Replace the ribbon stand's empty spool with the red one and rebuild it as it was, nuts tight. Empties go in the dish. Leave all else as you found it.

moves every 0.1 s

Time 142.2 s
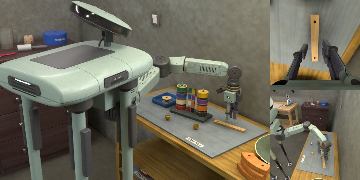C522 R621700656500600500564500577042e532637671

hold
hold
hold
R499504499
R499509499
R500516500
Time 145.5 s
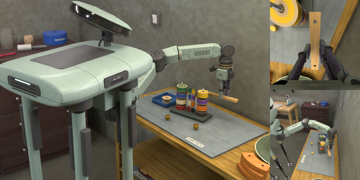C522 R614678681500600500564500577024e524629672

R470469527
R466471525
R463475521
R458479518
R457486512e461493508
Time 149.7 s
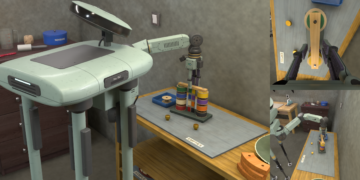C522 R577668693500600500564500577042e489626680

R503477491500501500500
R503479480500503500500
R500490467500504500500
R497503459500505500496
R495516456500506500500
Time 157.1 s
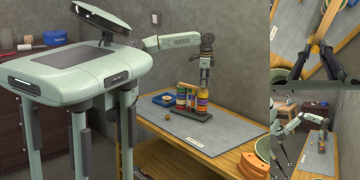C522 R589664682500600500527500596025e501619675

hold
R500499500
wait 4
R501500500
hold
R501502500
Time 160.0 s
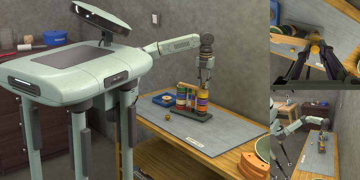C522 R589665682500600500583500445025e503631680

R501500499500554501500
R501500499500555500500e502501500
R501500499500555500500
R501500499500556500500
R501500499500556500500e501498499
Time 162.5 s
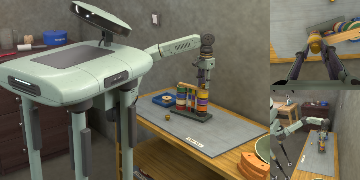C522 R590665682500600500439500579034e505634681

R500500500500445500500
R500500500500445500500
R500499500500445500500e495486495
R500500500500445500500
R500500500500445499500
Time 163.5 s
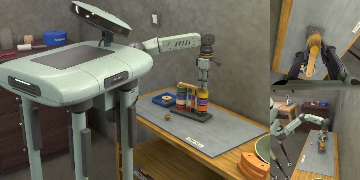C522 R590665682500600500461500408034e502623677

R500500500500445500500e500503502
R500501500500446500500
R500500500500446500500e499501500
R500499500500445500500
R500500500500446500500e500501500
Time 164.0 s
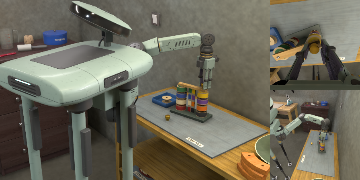C522 R590665682500600500560500420034e502623677

R500500500500445500500e500501501
R500500500500445500500e499499500
R500500500500447500500e500501500
R500500500500445500500
R500500500500445500500e500502501
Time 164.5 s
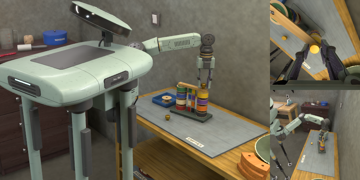C522 R590666682500600500600500500034e501623677

R500499500500445500500
R500501500500446500500e500502501
R500500500500446500500e500503501
R500500500500446500500
R500500500500450500500
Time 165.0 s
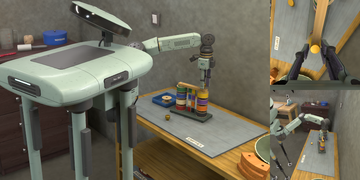C522 R590665682500600500542500591034e501622677

R500500500500468500500
hold
R500500500
hold
R500500500500500500486
hold
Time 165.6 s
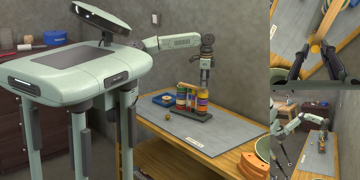C522 R590665682500600500524500597034e501620675

hold
hold
hold
hold
R500500500500504500494
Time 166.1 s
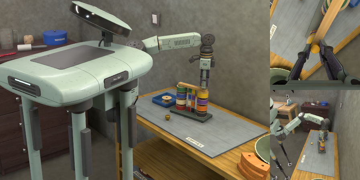C522 R590665682500600500524500597025e501620675

R500500500500523500500
R500500500500543500500
R500500500500552500500e503516508
R500500500500554500500
R500500500500555500500
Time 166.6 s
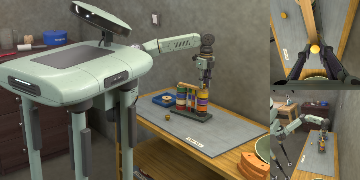C522 R590665682500600500585500553025e502626678

R500500500500554500500
R501500500500555500500
R501500500500555500500
R501500500500554500500
R501500500500554500500
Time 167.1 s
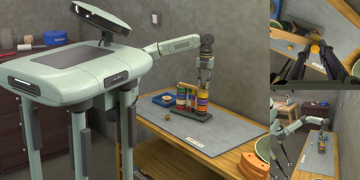C522 R589666682500600500593500464025e503632681

R502500500500554500500e502501500
R502500500500555500500
R502500500500556500500
R502500499500554500500e501499499
R502500499500555500500e499494498
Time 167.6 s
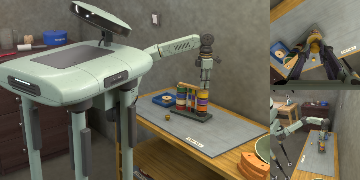C522 R589666682500600500506500400025e504633681

R502500499500555500500
R502500499500555500500e501499499
R502500498500555500500e500496498
R502500498500555500500
R502500498500554500500e502504501
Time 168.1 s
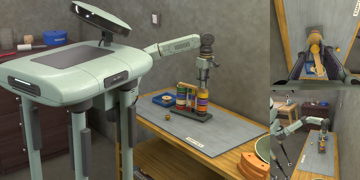C522 R589666682500600500417500444025e504633681

R501500498500555500500e499497499
R501500498500555500500
R501500498500555500500
R501500498499555500500e499497499
R500500498499556500500
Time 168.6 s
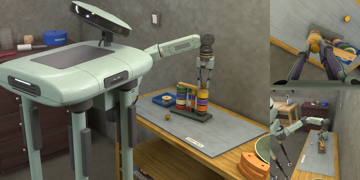C522 R590666682500600500410500544025e504633681

R500500498500554500500
R500500498500555500500
R500500498500550500510
R500500498500532500509
hold
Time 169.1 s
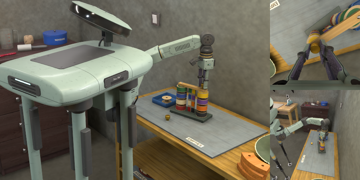C522 R590666682500600500474500597027e505637682

R500500500500502500500
R500500500500496500500
R500500500500477500500
R500500500500456500500
R500500500500447500500
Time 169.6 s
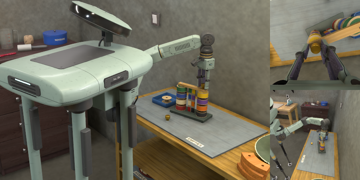C522 R590666682500600500447500585034e505635681

R500500500499446500500e496487496
R500499501499445500500
R500499501500445500500
R500500500500446500500
R500500500500446500500
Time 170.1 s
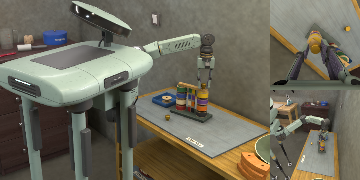C522 R590666682500600500400500497034e503628679

R499500500500446500500
R500500500500446500500
R500500500500446500500
R500500500500446500500e499497499
R500500500500445500500
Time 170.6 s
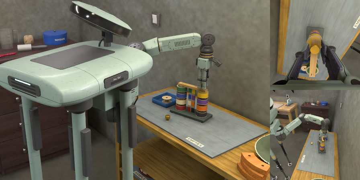C522 R590666682500600500452500413034e502623677

R500500500500445500500e499501501
R500499500501445500500e500502501
R500500500500446500500e499500500
R500500500500446500500e500500500
R500500500500446500500
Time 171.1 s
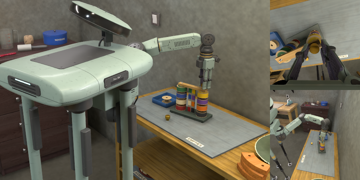C522 R590666682500600500551500414034e502623677

R500500500500446500500e500502501
R500500500500444500500
R500501500500445500500e500502501
R500500500500445500500e500503501
R500500500500446500500e500500500
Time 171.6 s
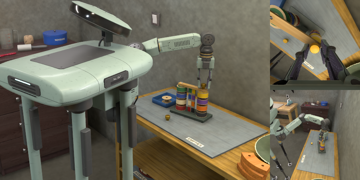C522 R590666682500600500600500501034e501624677

R500500500500446500500e501501501
R500500500500446500500
R500500500500446500500
R500499500500446500500e499489494
R500500500500449500500e500500500
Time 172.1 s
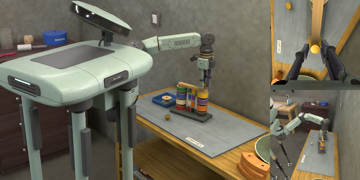C522 R590665682500600500550500587034e501620676

R500500500500469500500
R500501500500488500500e501504502
R500500500
hold
R500500500500501500482
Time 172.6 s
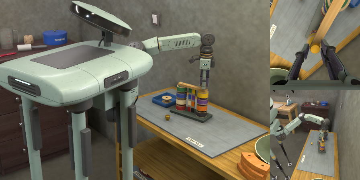C522 R590666682500600500524500597034e501622676

hold
hold
hold
hold
hold
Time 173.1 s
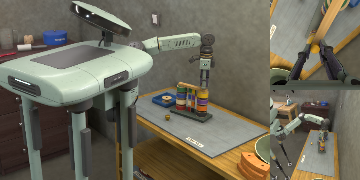C522 R590666682500600500525500597025e501622676

hold
hold
R500500500500504500500
R500500500500523500500
R500500500500543500500
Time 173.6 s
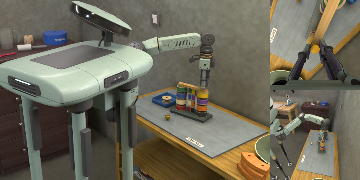C522 R590666682500600500539500592025e501623677

R500500500500553500500
R500500500500555500500
R500500500500555500500
R500500500500554500500
R501500500500555500500
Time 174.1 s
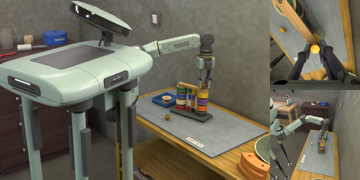C522 R589666682500600500599500514025e502629680

R501500500500554500500
R501500500500555500500e506513504
R501500500500554500500e503505501
R501500500500555500500e501498499
R502500500500552500500
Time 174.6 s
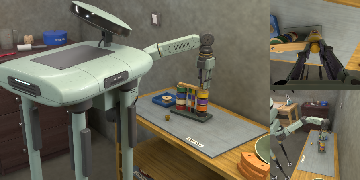C522 R589666682500600500563500423025e503633681

R502500500500541500500
R502500499500525500500
R502500499501519500500
R502500499500519500500e500495498
R502500499500518500500e498490497
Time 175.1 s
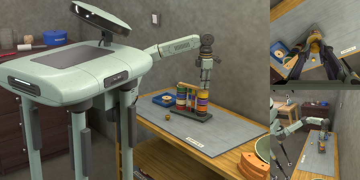C522 R589666682500600499517500401025e504634681

R502500499500520500500
R502500499500533500500
R502500499500548500500e502504500
R502500499500554500500e500496498
R502500498500554500500
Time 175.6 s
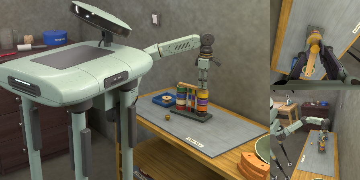C522 R589666682500600500445499417025e504633681

R502500498500554499500
R502500498500555499500e499497499
R501500498500554500500
R501500498500554500500
R501500498500556500500e500500500
